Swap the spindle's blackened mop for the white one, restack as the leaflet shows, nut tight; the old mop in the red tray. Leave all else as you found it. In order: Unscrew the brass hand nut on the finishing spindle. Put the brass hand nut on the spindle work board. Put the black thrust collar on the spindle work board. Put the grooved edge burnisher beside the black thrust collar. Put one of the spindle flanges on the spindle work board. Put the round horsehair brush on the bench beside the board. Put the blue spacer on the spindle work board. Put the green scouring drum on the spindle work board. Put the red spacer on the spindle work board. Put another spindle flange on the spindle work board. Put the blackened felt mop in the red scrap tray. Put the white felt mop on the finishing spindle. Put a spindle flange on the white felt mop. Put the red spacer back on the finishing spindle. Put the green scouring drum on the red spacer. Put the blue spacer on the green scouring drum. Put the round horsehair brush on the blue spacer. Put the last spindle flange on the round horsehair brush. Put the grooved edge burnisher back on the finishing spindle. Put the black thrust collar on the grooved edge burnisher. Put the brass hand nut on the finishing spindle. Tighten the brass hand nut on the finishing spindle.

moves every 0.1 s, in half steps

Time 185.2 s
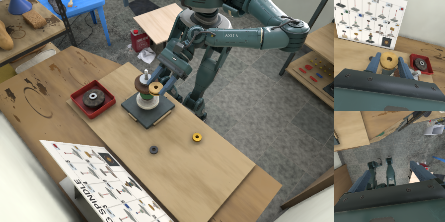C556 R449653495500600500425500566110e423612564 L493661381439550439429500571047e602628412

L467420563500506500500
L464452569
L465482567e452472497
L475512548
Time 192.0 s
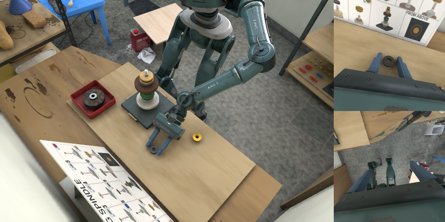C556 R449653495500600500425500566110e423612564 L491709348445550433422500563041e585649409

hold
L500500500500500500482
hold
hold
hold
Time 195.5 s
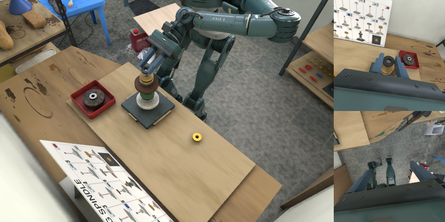C556 R449653495500600500425500566110e423612564 L484656398437550440431500573031e591620411

L500512502
L500512502
L500512500
L500510500
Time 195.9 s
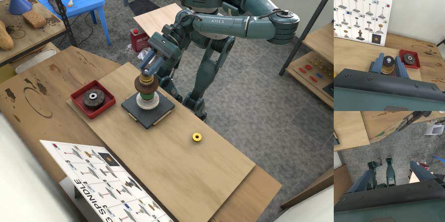C556 R449653495500600500425500566110e423612564 L484659398437550440431500573031e591621411

L500510500
L500512500
L500512500
L500508500
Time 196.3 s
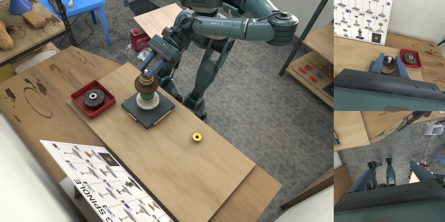C556 R449653495500600500425500566110e423612564 L484661398437550440431500573031e590622410

L500504500
hold
hold
L500500500500500500510
L500500500500500500506e502492500
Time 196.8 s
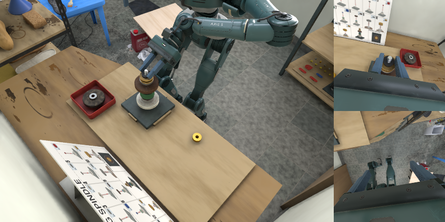C556 R449653495500600500425500566110e423612564 L484661398437550440431500573031e590622410

hold
hold
L509500507500500500517
L526494521
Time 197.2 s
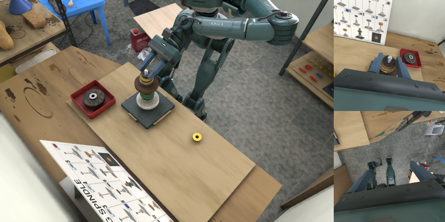C556 R449653495500600500425500566110e423612564 L484661398437550440431500573037e591621411

L543490529
L555492530
L557506514508490499518
L553524494522474498500
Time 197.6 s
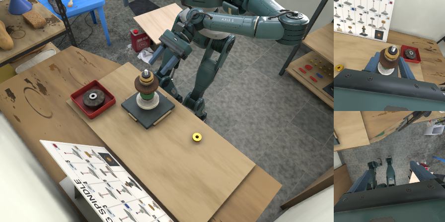C556 R449653495500600500425500566110e423612564 L494660404437550440431500572052e599622412

L550542469534462498500
L549556453539456496500
L550560443541452494500
L549558443541452494500e500504500
